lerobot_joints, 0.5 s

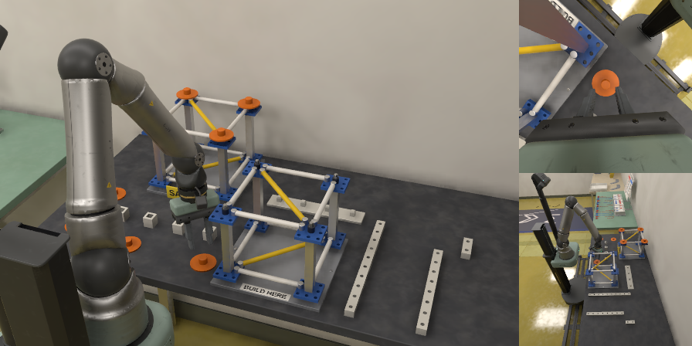R joints -33 21 -41 136 10 35 120, 357 -48 65, -12 -12 -99, -71 70 0, 36. Torso joints 531. Base. Camera -714 -633 1032, 78 31 -54, 36 -93 -2
{"j1.pos": -33.3, "j2.pos": 20.7, "j3.pos": -40.7, "j4.pos": 135.9, "j5.pos": 9.8, "j6.pos": 34.7, "j7.pos": 120.0, "grip.pos": 33, "t1.pos": 530.6, "forward.pos": 0.0, "left.pos": 0.0, "turn_left.pos": 0.0}

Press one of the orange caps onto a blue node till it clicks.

{"j1.pos": -31.4, "j2.pos": 22.5, "j3.pos": -39.1, "j4.pos": 136.4, "j5.pos": 11.7, "j6.pos": 32.5, "j7.pos": 118.2, "grip.pos": 33, "t1.pos": 530.5, "forward.pos": 0.0, "left.pos": 0.1, "turn_left.pos": 0.0}
